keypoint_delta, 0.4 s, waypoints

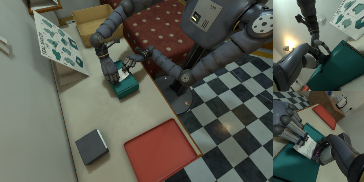R -116 623 438, 0 100 0, 54 0 -84, 37, tips 16 19 124, 21 72 125, 4 71 125, -13 73 122, -27 75 109. L -54 615 483, -50 53 -68, 55 81 22, 0, tips 15 -43 124, 23 -55 125, 6 -53 125, -10 -43 56, -22 -42 50. Camera 1513, 3 88 48, 100 -3 0

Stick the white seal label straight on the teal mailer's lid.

R501511501504500494495500507t500508498i500496499m500499500r500501500l500500500 L499501500503503500498496498t500504500i500496500m500496500r500500500l500500500
